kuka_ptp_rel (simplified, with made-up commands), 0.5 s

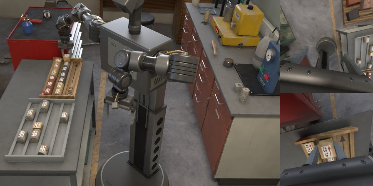R joints 97 117 -142 54 -49 22 -8, -66 -815 908, 0 0 -100, -71 71 0, 45. L joints 133 39 -111 135 -71 29 -155, 385 246 1242, 0 0 -100, 34 -94 0, 110. Torso joints 877. Base. Camera 1066 949 2128, -60 -52 -61, -69 73 5

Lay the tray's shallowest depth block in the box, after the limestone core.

R: PTP_REL {A1 16.73, A2 1.33, A3 -3.94, A4 -11.55, A5 -8.62, A6 -5.44, A7 -12.50}
R: GRIP(29.3)
L: PTP_REL {A1 0.09, A2 0.01, A3 0.02, A4 -0.09, A5 -0.05, A6 0.14, A7 -0.09}
SET_torso({t1 -0.9})
